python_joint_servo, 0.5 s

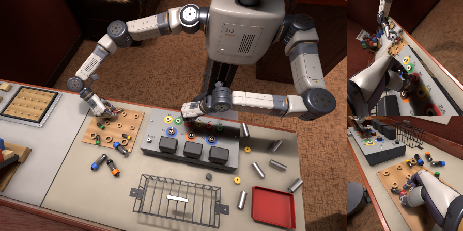R joints 58 75 -75 50 141 -81 -63, 448 -556 27, -28 41 -87, 83 56 0, 10, tips 15 30 123, 16 66 125, 6 44 73, -10 40 65, -21 39 59. L joints 81 12 -87 98 81 -52 -11, 455 -152 109, 14 -6 -99, 7 100 -5, 5, tips 15 -33 124, 15 -62 125, 7 -45 64, -10 -42 57, -22 -41 51. Torso joints 666. Base. Camera 837 -103 854, -45 -14 -88, -23 97 -4
right.servo_j([1.007, 1.313, -1.312, 0.869, 2.468, -1.418, -1.093])
right.gripper.move(0.010)
right.move_thumb(0.015, 0.030, 0.123)
right.move_index(0.016, 0.066, 0.125)
right.move_middle(0.006, 0.044, 0.073)
right.move_ring(-0.010, 0.040, 0.065)
right.move_little(-0.021, 0.039, 0.059)
left.servo_j([1.422, 0.216, -1.513, 1.707, 1.416, -0.910, -0.199])
left.gripper.move(0.005)
left.move_thumb(0.015, -0.033, 0.124)
left.move_index(0.015, -0.062, 0.125)
left.move_middle(0.007, -0.045, 0.064)
left.move_ring(-0.010, -0.042, 0.057)
left.move_little(-0.022, -0.041, 0.051)
torso.move(0.666)
base.move(0.000, 0.000, 0.000)

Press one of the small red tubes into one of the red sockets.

right.servo_j([0.985, 1.298, -1.313, 0.857, 2.474, -1.404, -1.109])
right.gripper.move(0.018)
right.move_thumb(0.015, 0.023, 0.124)
right.move_index(0.015, 0.070, 0.125)
right.move_ring(-0.010, 0.040, 0.066)
right.move_little(-0.022, 0.039, 0.059)
left.servo_j([1.393, 0.211, -1.532, 1.688, 1.398, -0.894, -0.214])
left.gripper.move(0.000)
left.move_thumb(0.020, -0.069, 0.106)
left.move_index(0.022, -0.027, 0.106)
left.move_middle(0.007, -0.045, 0.063)
left.move_ring(-0.011, -0.043, 0.056)
left.move_little(-0.022, -0.042, 0.051)
